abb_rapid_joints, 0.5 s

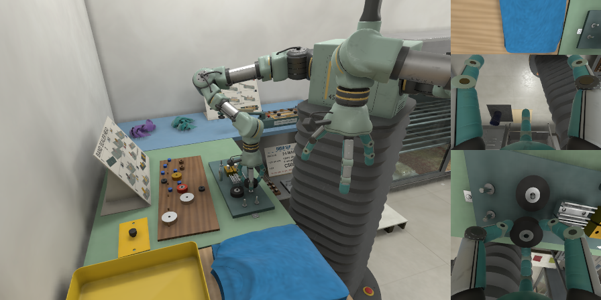R joints 78 56 -125 136 -152 78 30, 277 -258 68, 0 1 -100, -77 -64 0, 48, tips 0 -32 146, 28 16 146, -27 16 146. L joints 100 33 -84 113 -119 120 -50, 436 122 360, 0 0 -100, 0 -100 0, 142, tips 0 82 147, 71 -41 147, -71 -41 147. Torso joints 497. Base. Camera 971 299 674, -63 -63 -46, -69 72 -4
T_ROB_R: MoveAbsJ [77.6,56.0,-125.3,136.0,-152.4,77.5,29.6], vmax, fine, tool0;
T_ROB_R: g_MoveTo 48.0;
T_ROB_R: Set_thumb [0.0,-32.1,146.4];
T_ROB_R: Set_index [28.2,16.1,146.5];
T_ROB_R: Set_middle [-27.1,15.9,146.3];
T_ROB_L: MoveAbsJ [99.5,32.9,-84.1,112.6,-119.2,119.9,-49.9], vmax, fine, tool0;
T_ROB_L: g_MoveTo 142.1;
T_ROB_L: Set_thumb [0.0,82.0,146.6];
T_ROB_L: Set_index [71.1,-41.1,146.5];
T_ROB_L: Set_middle [-71.1,-41.0,146.5];
Set_torso [496.6];
Set_base [0.0,0.0,0.0];

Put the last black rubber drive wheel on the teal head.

T_ROB_R: MoveAbsJ [76.2,55.4,-125.2,134.5,-153.0,76.6,29.8], vmax, fine, tool0;
T_ROB_R: g_MoveTo 33.1;
T_ROB_R: Set_thumb [0.0,-20.3,142.8];
T_ROB_R: Set_index [13.2,9.1,141.5];
T_ROB_R: Set_middle [-14.1,6.9,141.3];
